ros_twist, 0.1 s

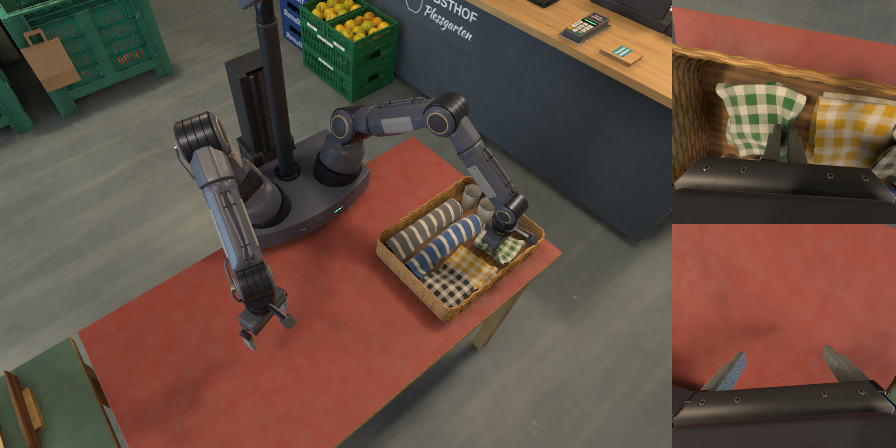R 442 -346 193, 0 0 -100, 34 -94 0, 110. L 571 378 46, -2 11 -99, 12 -99 -11, 8. Base. Camera 907 -464 1216, -48 34 -80, 59 81 -1

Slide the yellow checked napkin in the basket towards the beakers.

right_twist: {linear: {x: 0.000, y: 0.000, z: 0.000}, angular: {x: 0.00, y: 0.00, z: 0.00}}
right_gripper: {position: 0.110}
left_twist: {linear: {x: 0.000, y: 0.002, z: 0.092}, angular: {x: -0.09, y: 0.01, z: -0.07}}
left_gripper: {position: 0.007}
cmd_vel: {linear: {x: 0.000, y: 0.000}, angular: {z: 0.00}}
